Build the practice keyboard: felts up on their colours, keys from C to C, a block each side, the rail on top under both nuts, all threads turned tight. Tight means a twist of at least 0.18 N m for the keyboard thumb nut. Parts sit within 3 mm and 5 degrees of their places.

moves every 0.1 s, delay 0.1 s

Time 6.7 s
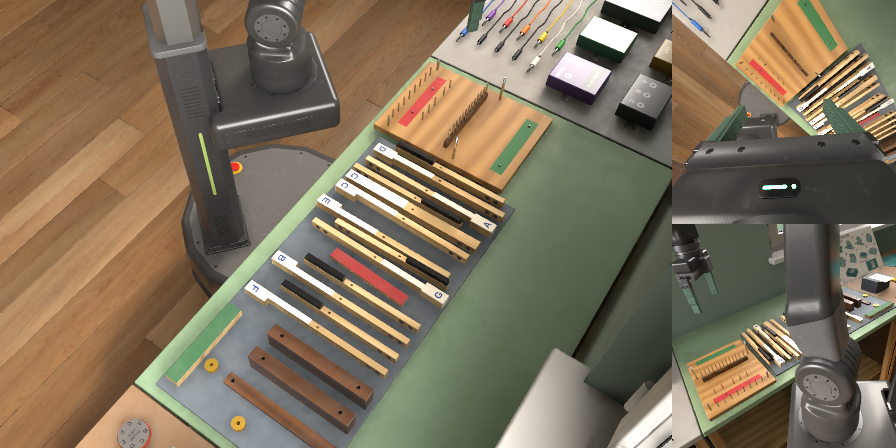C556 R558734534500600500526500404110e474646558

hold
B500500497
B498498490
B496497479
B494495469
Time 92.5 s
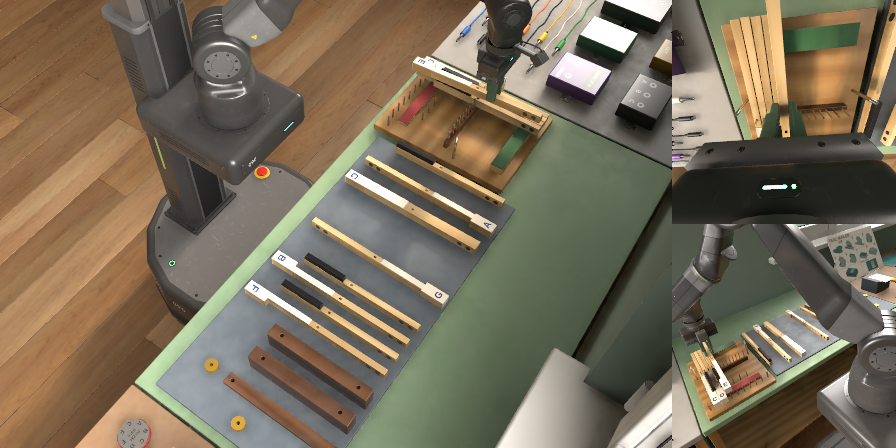C556 R583791531504600497442500419012e510673540

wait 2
R499500500
R499502500
R499503500
R499503500
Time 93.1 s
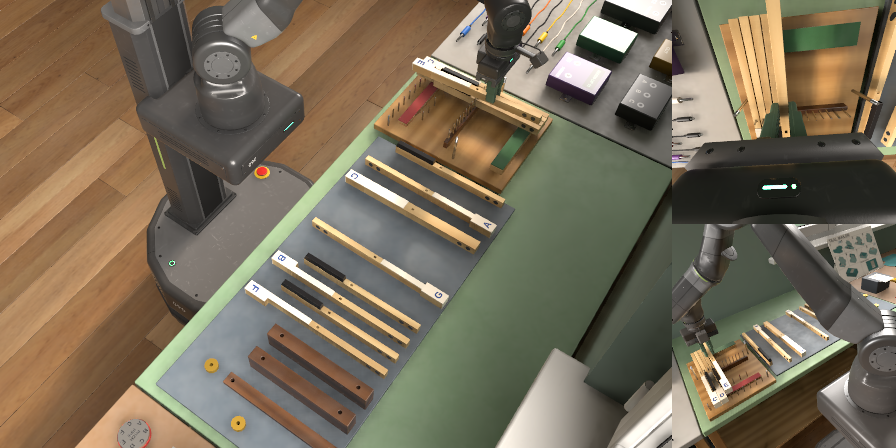C556 R584792531504600497442500419012e511674540

R498504500
R498504500
R499504500
R499504500
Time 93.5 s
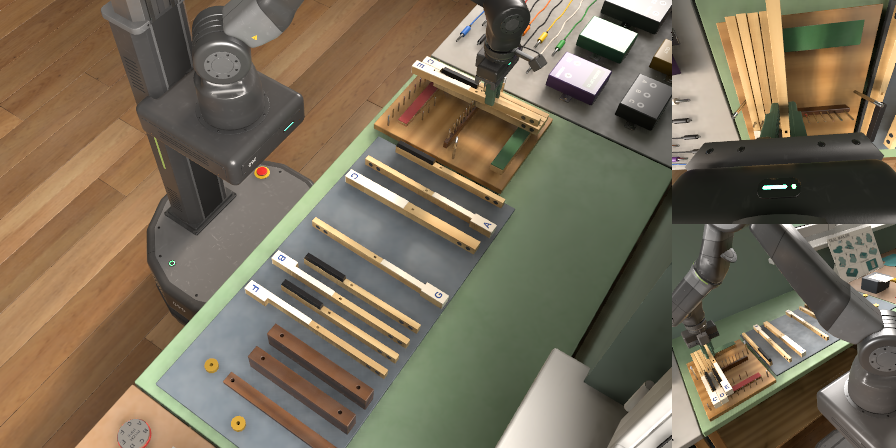C556 R583794531504600497442500419012e512674541

R499504500
R499503499
R499503499
R499504500
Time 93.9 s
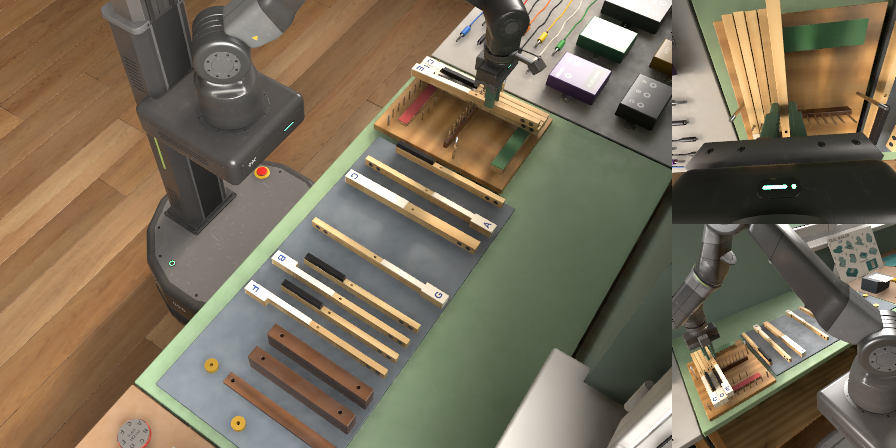C556 R583796530504600497442500419012e513675541

R499504500
R499503500
R498503500
R498504500
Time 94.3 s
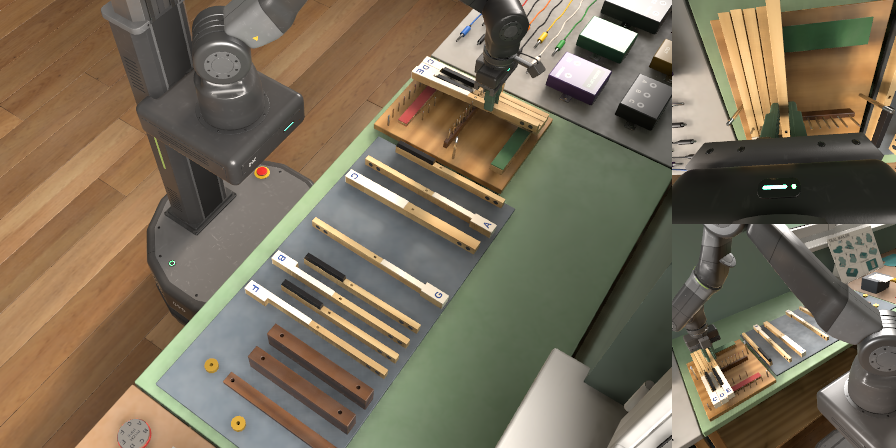C556 R583798531504600497442500419012e514676541

R499504500
R499503500
hold
hold
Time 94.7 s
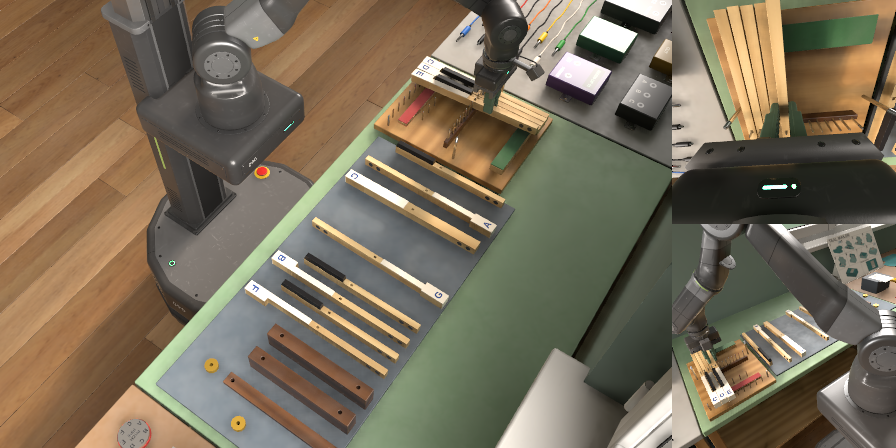C556 R583800531504600497442500419012e515677541

hold
R499499500500500500510
R499499500500500500505
hold
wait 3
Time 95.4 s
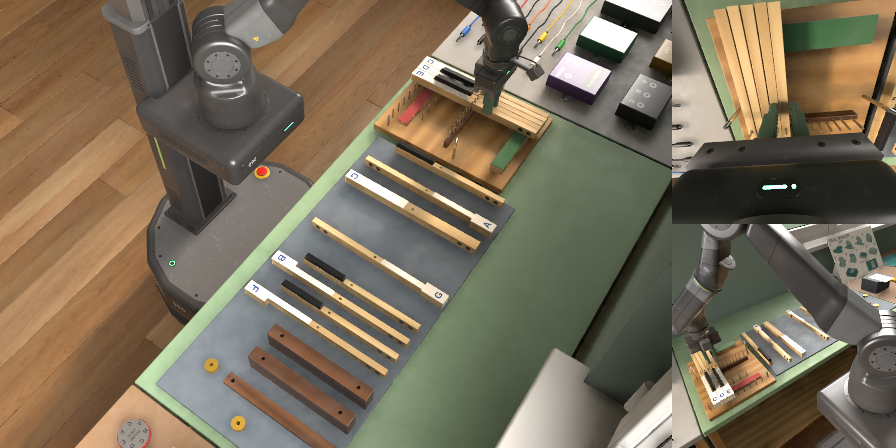C556 R583800531504600497442500419017e515677541

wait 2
R498487499
R497475497
R492474489
R486481480
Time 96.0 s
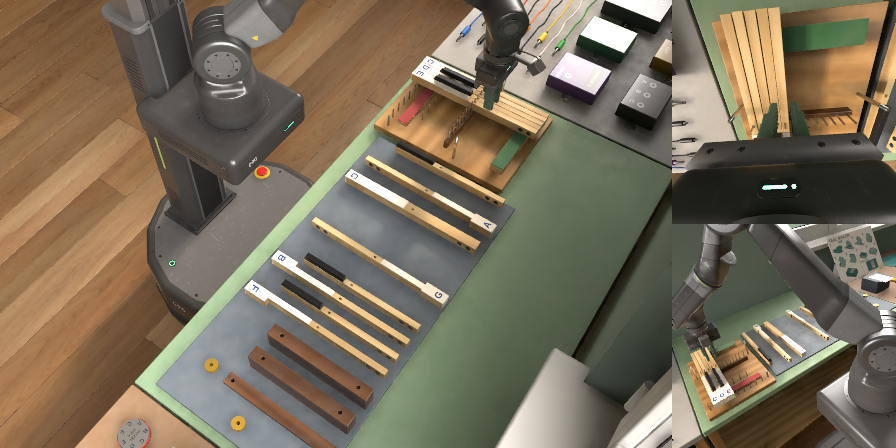C556 R583795530504600497442500419017e512675540

R479490469
R474496461
R472499456
R471499456500500501500
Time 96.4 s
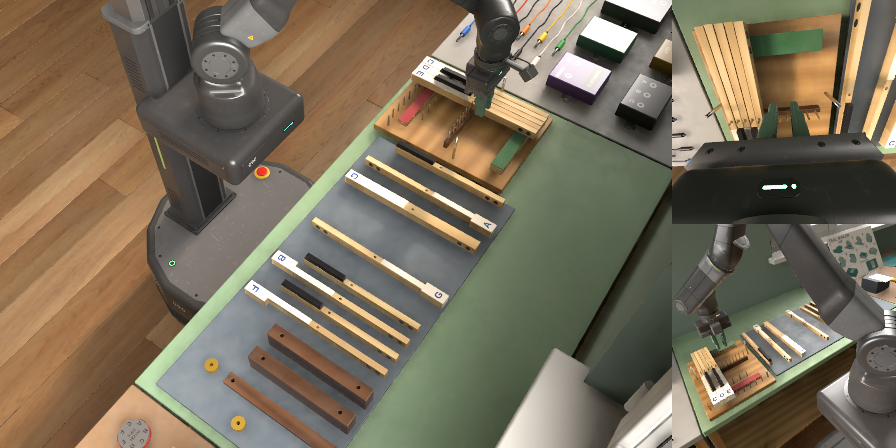C556 R573790515504600497442500419017e504668531

R471499456
R471499456
R471499456
R471499456500500501500
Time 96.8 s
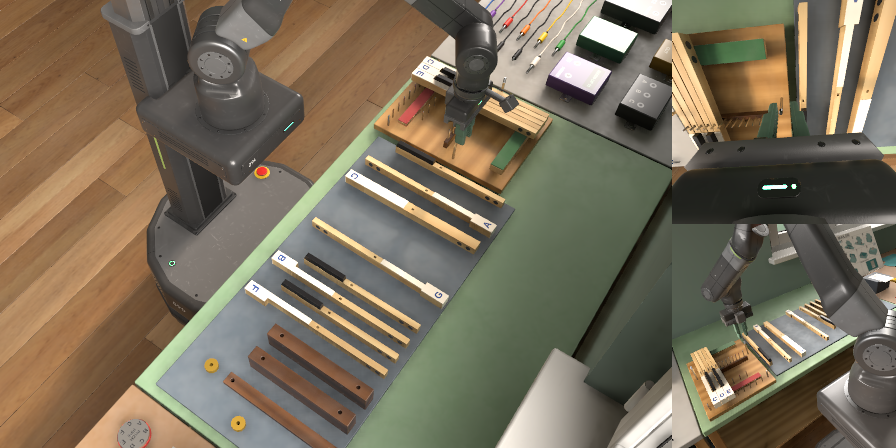C556 R561790495503600497442500418017e499664521

R471499456
R471500456
R471499457500500500500
R471499457500500501500
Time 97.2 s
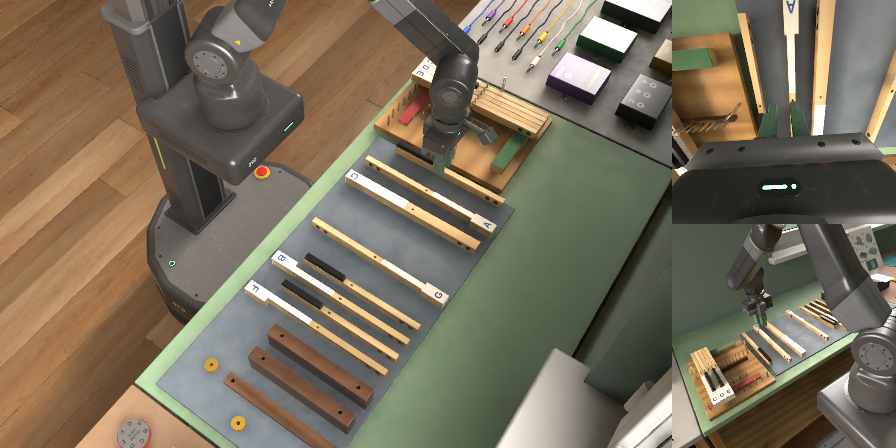C556 R548790475503600498442500418017e494663511

R471499456500500501500
R471499456
R471499457
R472499457500501501500
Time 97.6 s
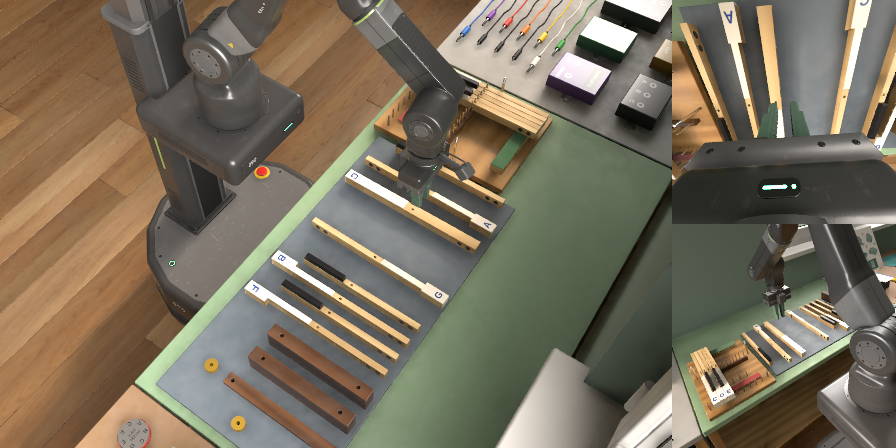C556 R535790455502600499442500418017e489663500

R472500456
R472500456500500501500
R471499457
R471499457
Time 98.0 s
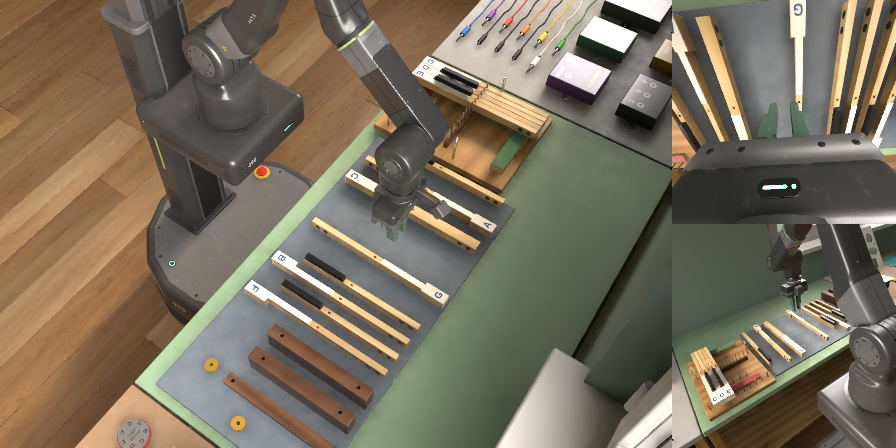C556 R523790436501600500442500419017e485666489

R472500457
R472499457500500501500
R472499457
R472499457
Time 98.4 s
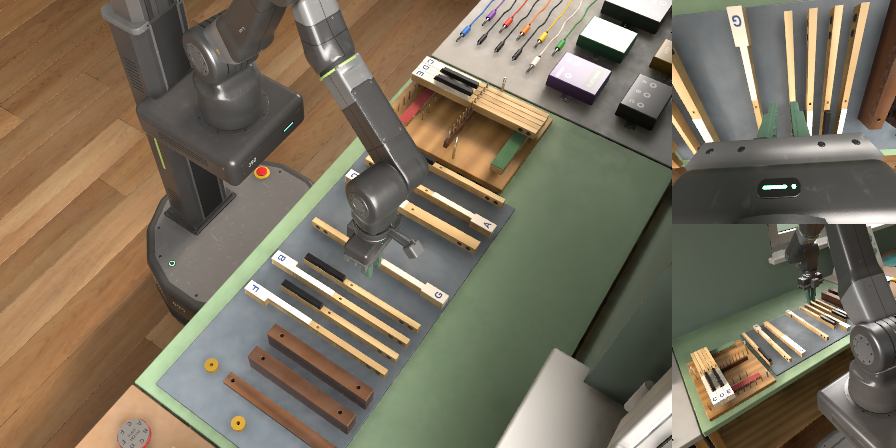C556 R510790416500600500442500419017e480670477

R473500460
R476501464
R482505472
R487511480
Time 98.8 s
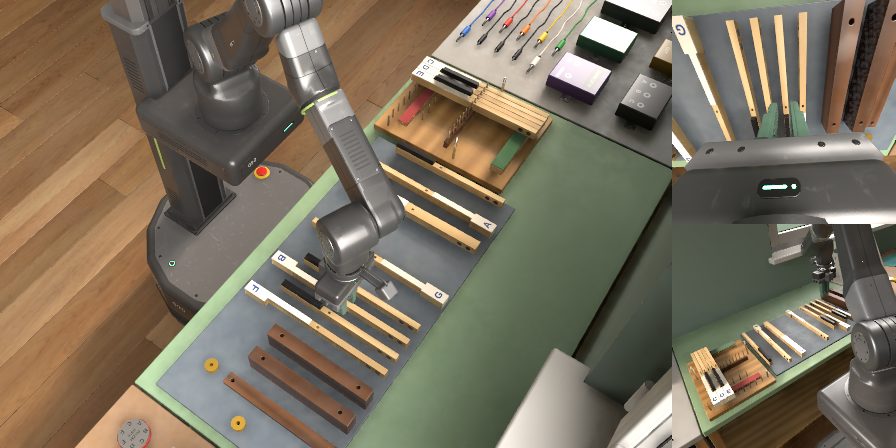C556 R499790398500600500442500419017e476676467

R492518489
R496522496
R499522500
R500519501
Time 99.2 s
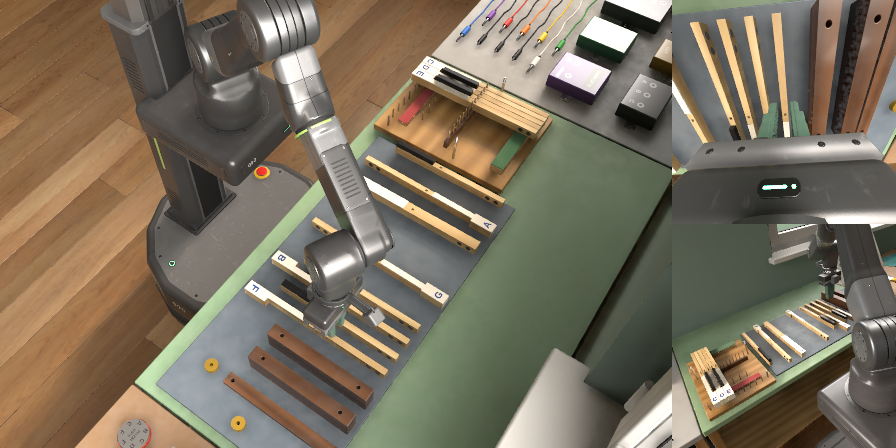C556 R496799394500600500442500419017e477681462

R500510501
hold
hold
hold
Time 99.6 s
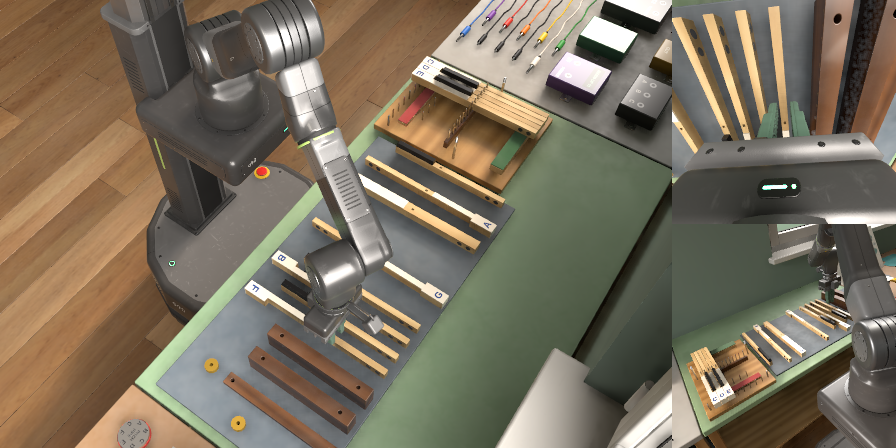C556 R496803394500600500442500419017e478682461

hold
hold
R501499501
R501499502
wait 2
R500499501
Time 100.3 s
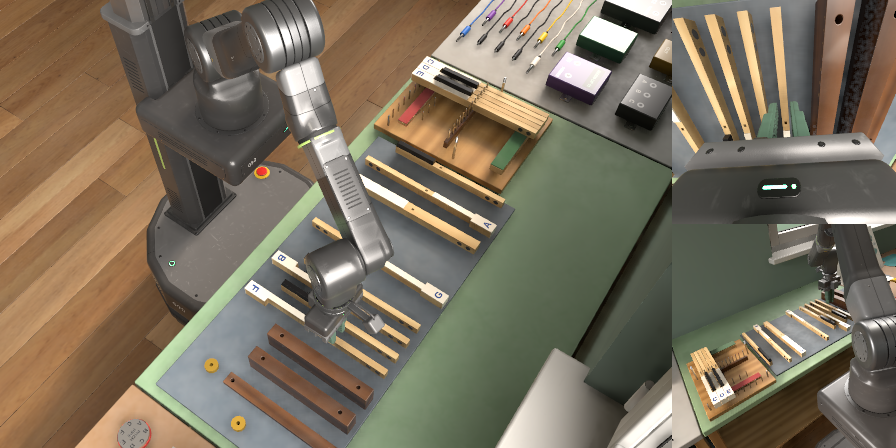C556 R497803394500600500442500419017e478682461

hold
R500502501
R500507501
R500510501
R499509501
R499508502
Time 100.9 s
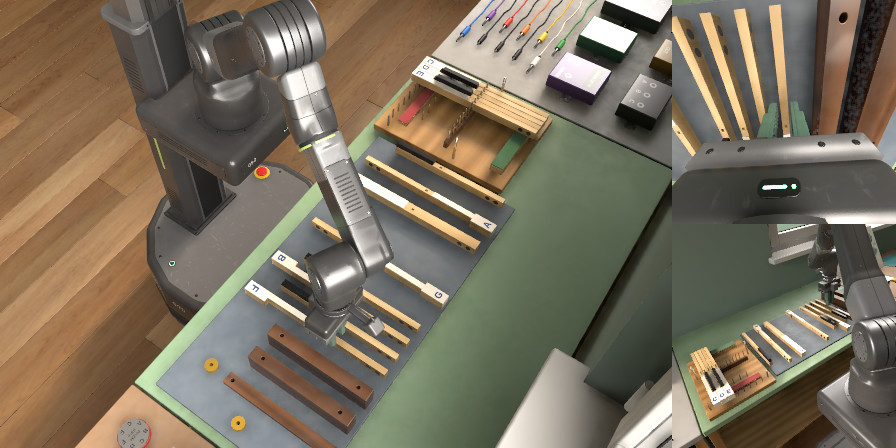C556 R497807394500600500442500419017e479684459

R500507502
R500505501
hold
hold
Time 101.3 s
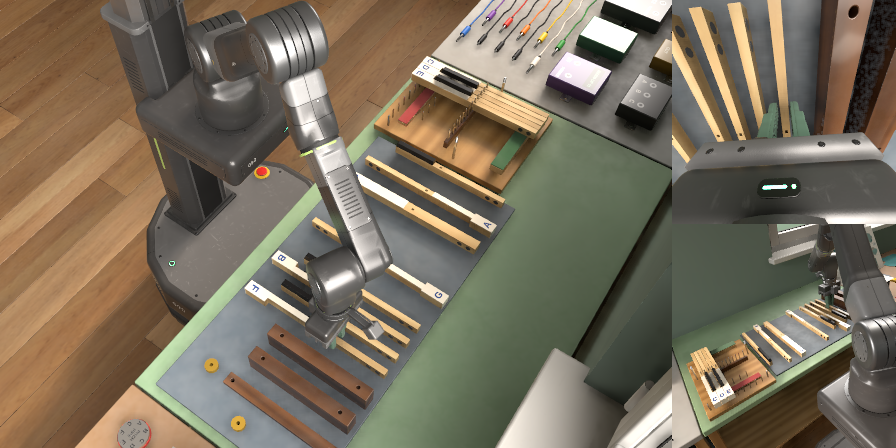C556 R496810394500600500442500419017e480686458

R500499501500500500483
hold
hold
hold
hold
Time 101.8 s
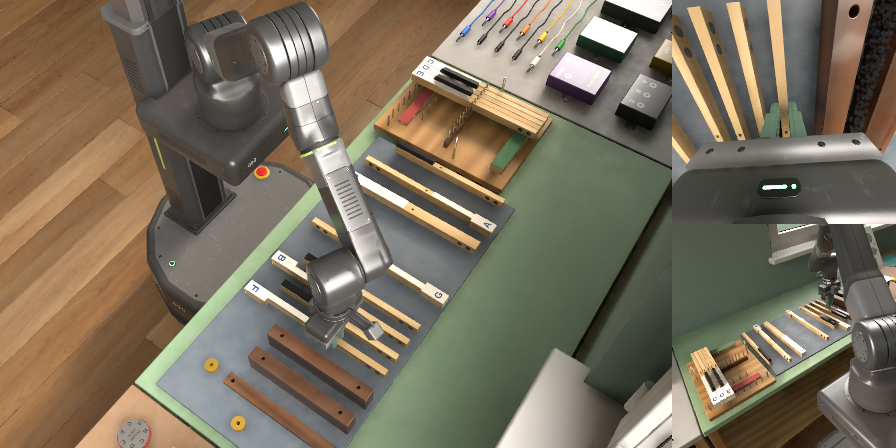C556 R496810394500600500442500419011e480686458

hold
R500486501
R500473501
R500466501
R500464502
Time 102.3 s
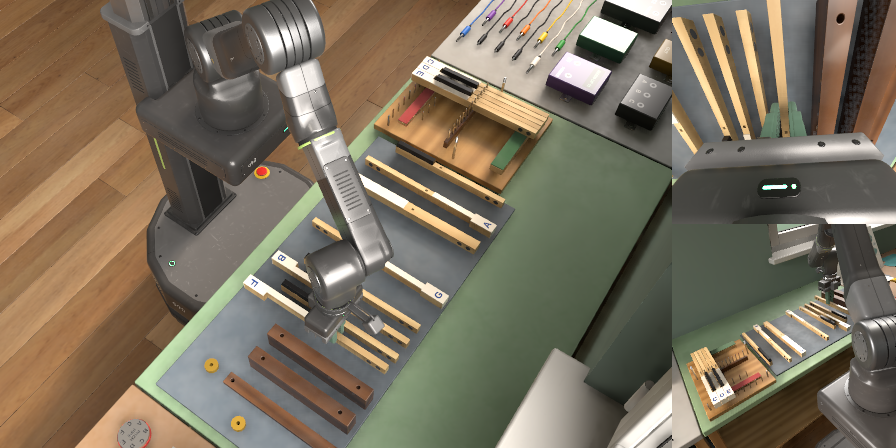C556 R496800394500600500442500419011e477681462

R503464506
R507467513
R514477523
R520487533
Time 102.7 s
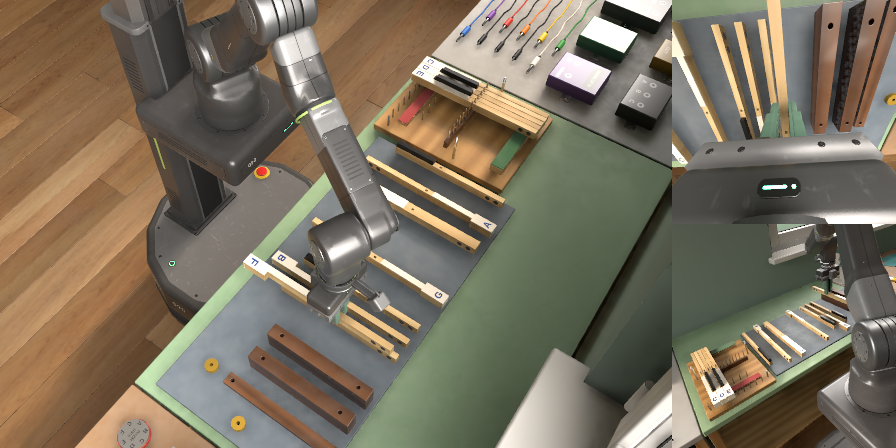C556 R500787399500600500442500419011e476673470

R524494540
R527498543
R528499545500500499500
R527499545
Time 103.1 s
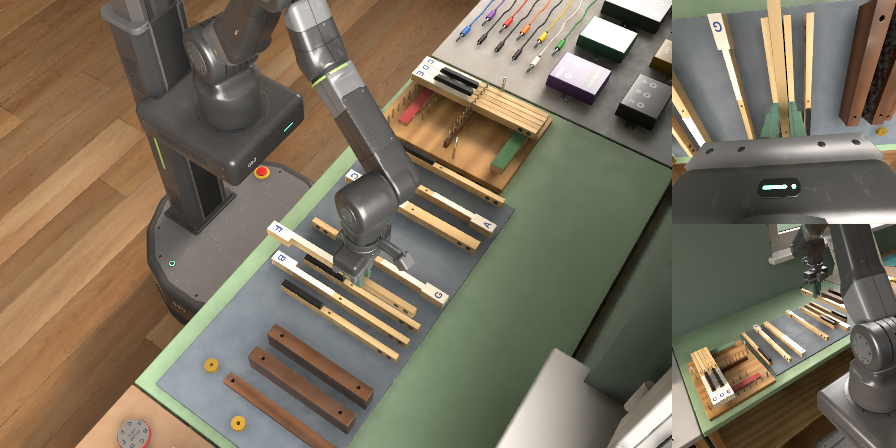C556 R512786418500600500442500419011e480667482

R527499544500500499500
R527499544
R527499544500500499500
R527499544
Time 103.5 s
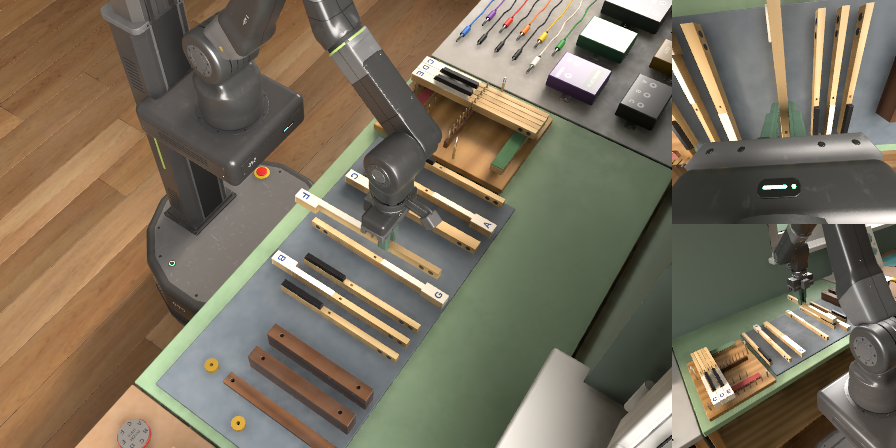C556 R524786437501600499442500419011e484664493

R527499544
R527499545500500499500
R527499544
R527499544
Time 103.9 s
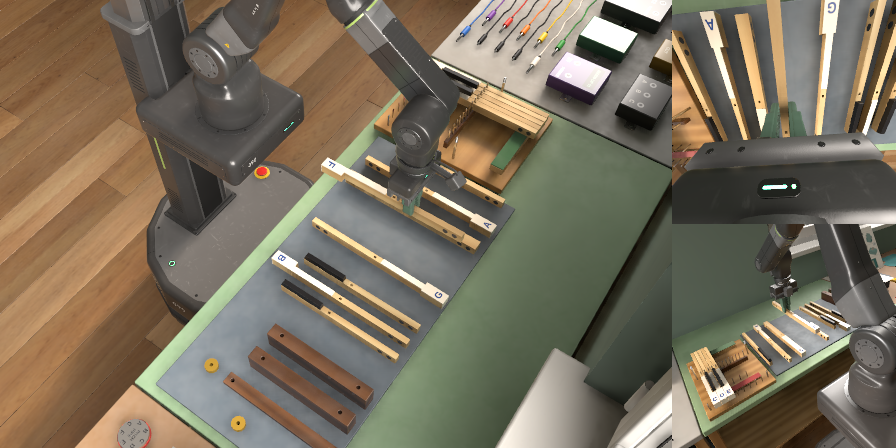C556 R537786457502600498442500419011e488662504

R527499544500499499500
R527499544
R527499543
R527499543500500499500
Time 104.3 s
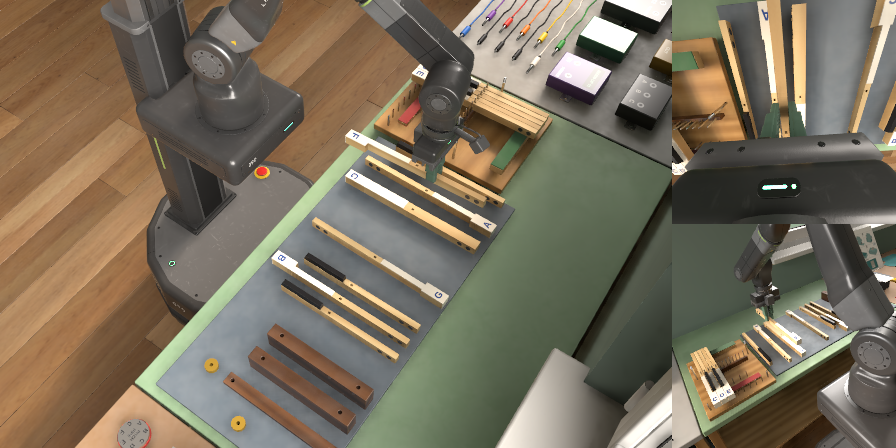C556 R549786477503600498442500418011e493662514

R527499544
R527499544
R526500543500500499500
R526499543
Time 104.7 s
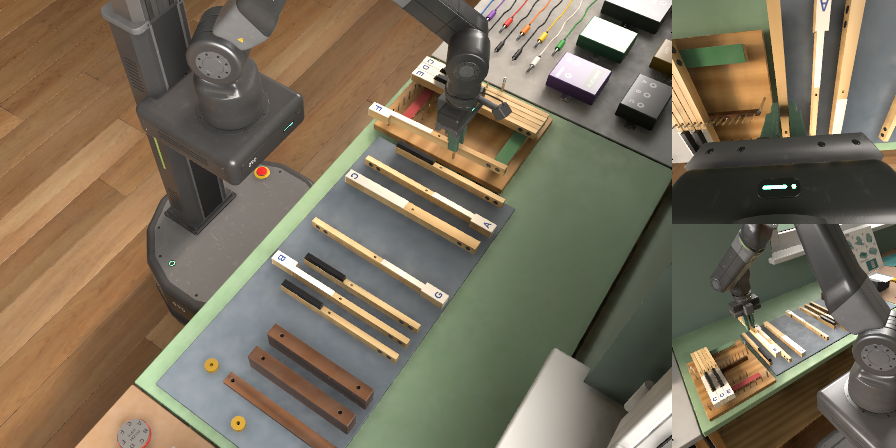C556 R560786494503600497442500418011e496663521

R527499544
R527499543
R525499542
R524499540500500499500
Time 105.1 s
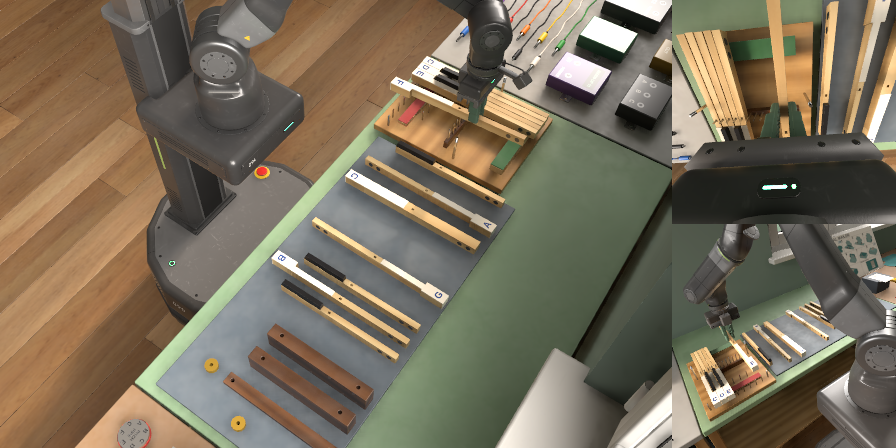C556 R573786513504600497442500419011e502666530

R519501532
R514505524
R509510515
R505512509
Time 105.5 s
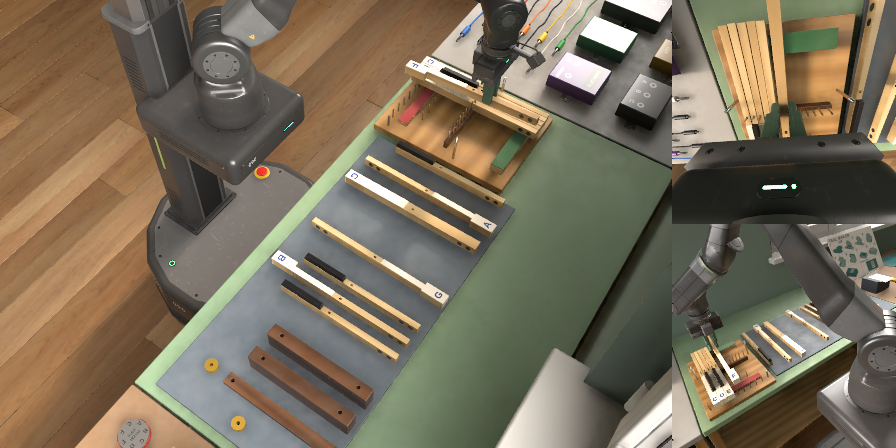C556 R581788526504600497442500419011e507670538

R501508504
hold
hold
hold
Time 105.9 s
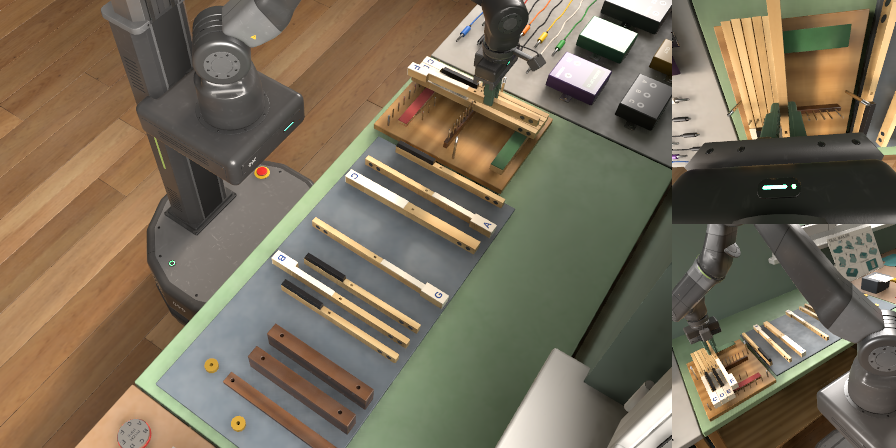C556 R582791528504600497442500419011e509672539

hold
hold
R498499499
R498499498
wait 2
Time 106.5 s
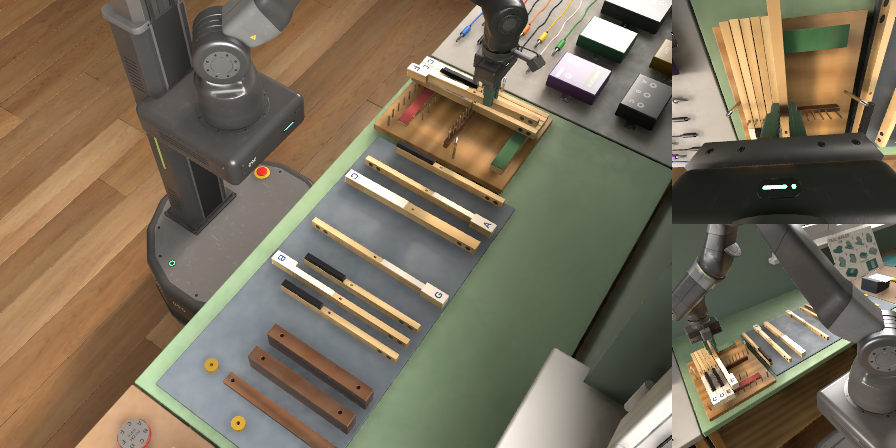C556 R582791527504600497442500419011e509672539

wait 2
R498500501
R498502501
R499503500
R499504499
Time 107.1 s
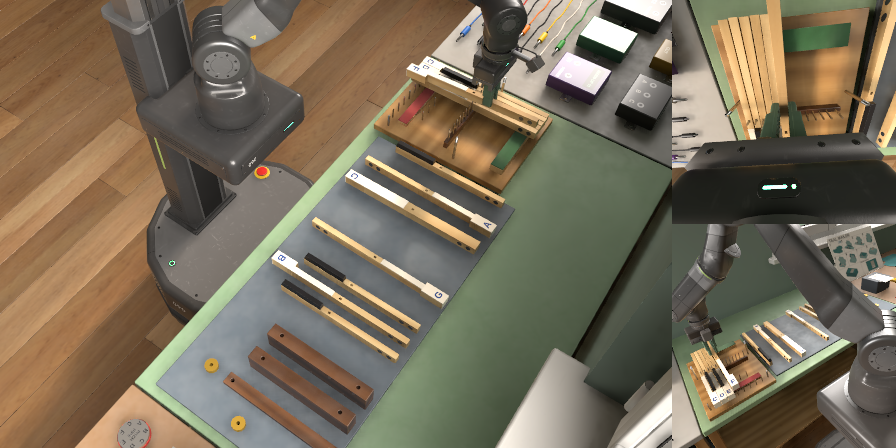C556 R581792528504600497442500419011e510672539

R499504500
R499503500
R499503500
R499503500
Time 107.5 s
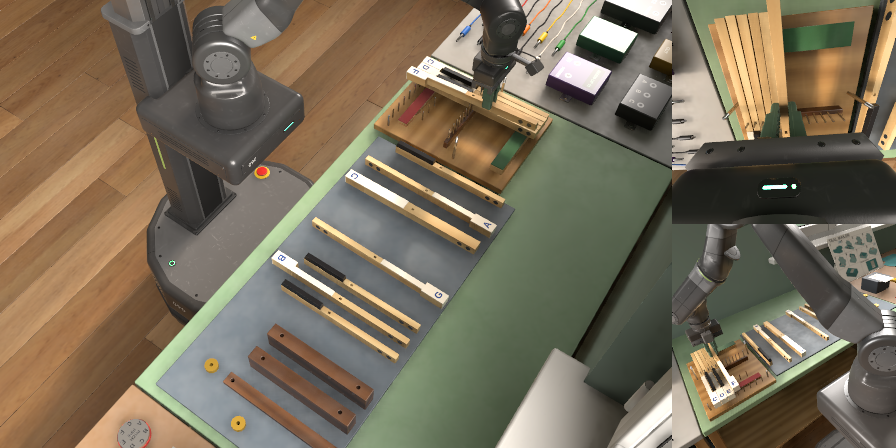C556 R581794528504600497442500419011e511673539

R499504500
R499504500
R499504499
R499503499
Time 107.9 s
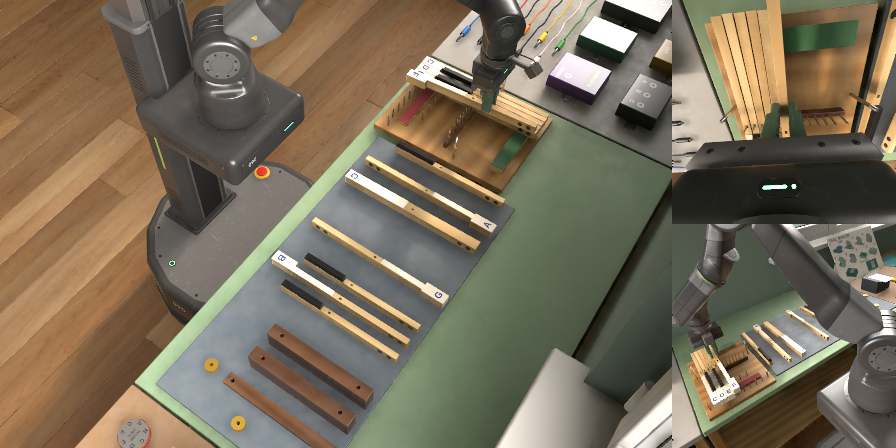C556 R582796528504600497442500419011e512674539

R499503500
R498504500
R498504500
R499503500
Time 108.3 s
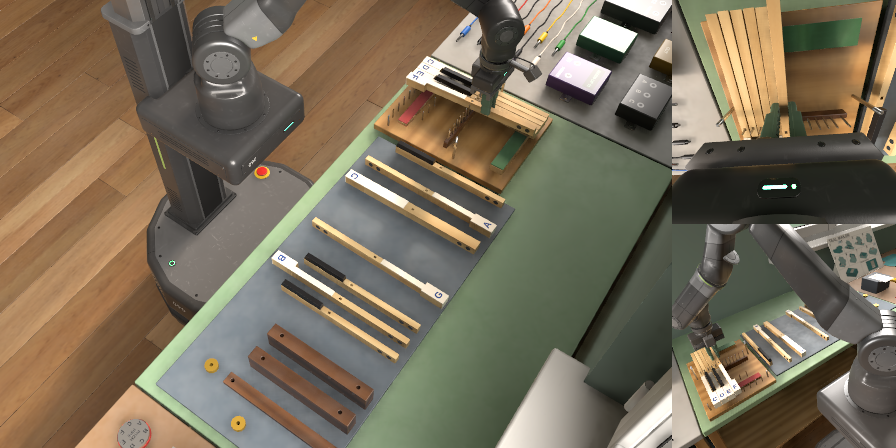C556 R581799528504600497442500419011e513675539

R499503500
R499503500
hold
hold
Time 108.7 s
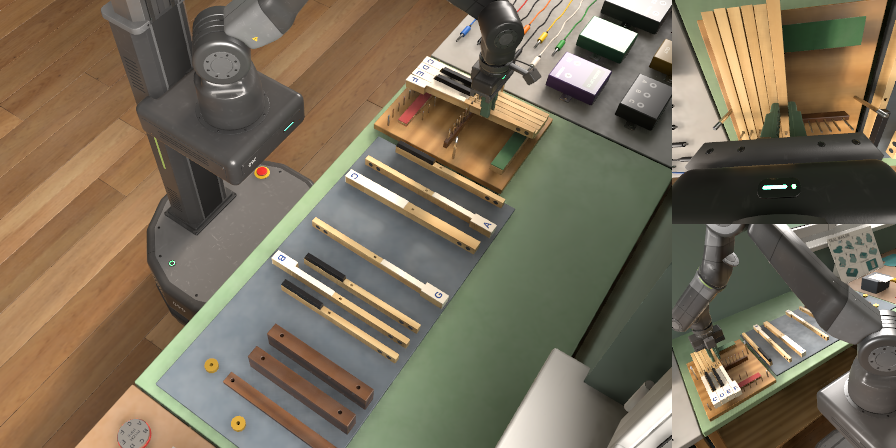C556 R582800528504600497442500419011e514676539

hold
R499499500500500500510
R499499500500500500505
hold
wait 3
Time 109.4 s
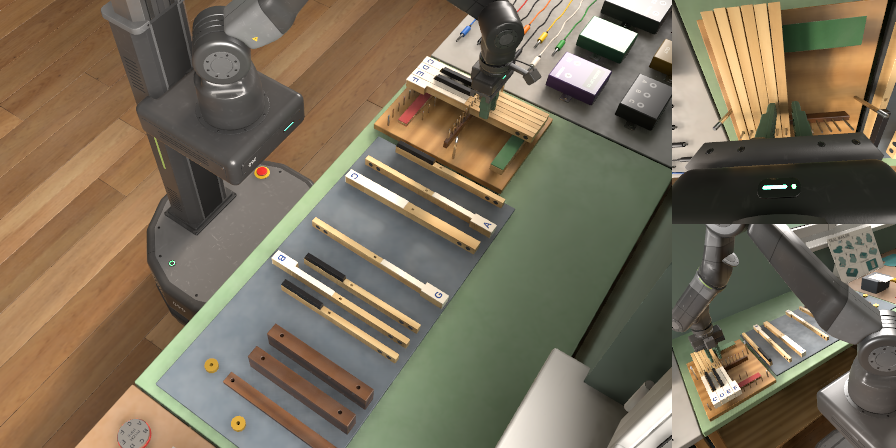C556 R582800528504600497442500419016e514676539

hold
hold
R498488499
R497477498
R492474494
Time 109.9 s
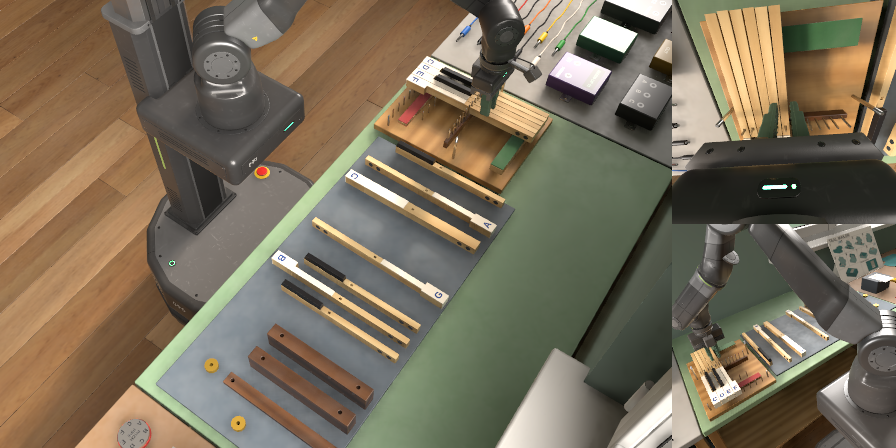C556 R581795527504600497442500419016e511674539

R485480488500500501500
R475488480
R468495473501500501500
R463499470502500502500
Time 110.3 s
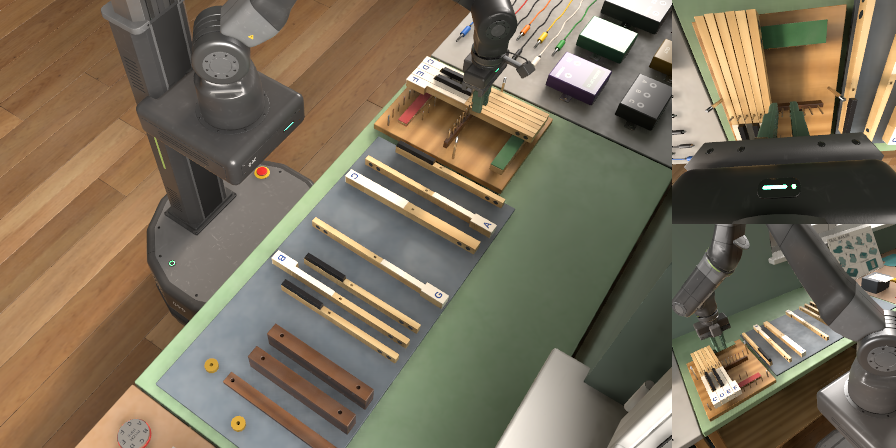C556 R571790519503600498442500419016e504667534

R462500469
R463499469501500501500
R464499471501500502500
R470503476
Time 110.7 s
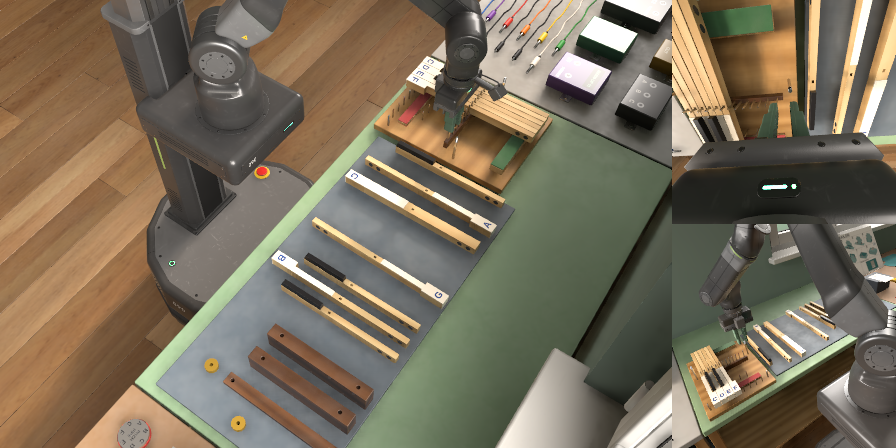C556 R555790505501600500442500418016e496662527

R477507481
R485513488
R490518493
R495520497
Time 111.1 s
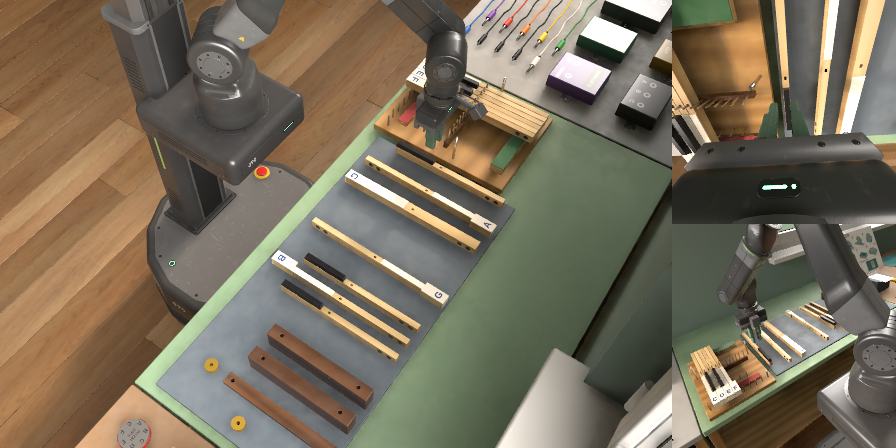C556 R548796500500600500442500418016e497663523

R498517499
R499510500
hold
R499499500
